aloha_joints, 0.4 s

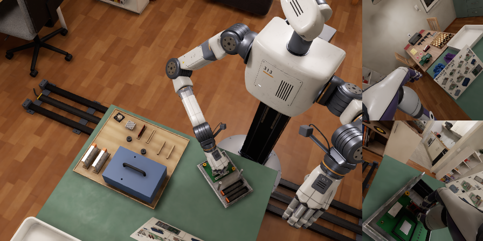R joints 16 40 -60 111 49 -43 -25, 348 -38 43, 6 11 -99, 24 96 12, 0, tips 19 41 123, 22 55 126, 8 53 124, -10 43 56, -22 42 51. L joints 109 54 -66 104 82 -101 47, 523 260 602, 0 0 -100, -100 0 0, 96, tips 15 12 123, 21 -106 124, 4 -106 125, -13 -107 122, -28 -104 102. Torso joints 783. Base. Camera 954 171 1487, -42 -30 -86, -62 79 3
[1.899, 0.942, -1.148, 1.810, 1.427, -1.771, 0.815, 1.00, 0.015, 0.012, 0.123, 0.021, -0.106, 0.124, 0.004, -0.106, 0.125, -0.013, -0.107, 0.122, -0.028, -0.104, 0.102, 0.276, 0.693, -1.049, 1.944, 0.848, -0.743, -0.438, 0.00, 0.019, 0.041, 0.123, 0.022, 0.055, 0.126, 0.008, 0.053, 0.124, -0.010, 0.043, 0.056, -0.022, 0.042, 0.051, 0.783, 0.000, 0.000, 0.000]

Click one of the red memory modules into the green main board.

[1.899, 0.942, -1.148, 1.810, 1.427, -1.771, 0.815, 1.00, 0.015, 0.012, 0.123, 0.021, -0.106, 0.124, 0.004, -0.106, 0.125, -0.013, -0.107, 0.122, -0.028, -0.104, 0.102, 0.280, 0.693, -1.044, 1.955, 0.845, -0.755, -0.426, 0.00, 0.019, 0.071, 0.107, 0.020, 0.037, 0.117, 0.005, 0.040, 0.117, -0.011, 0.042, 0.057, -0.021, 0.041, 0.051, 0.783, 0.000, 0.000, 0.000]
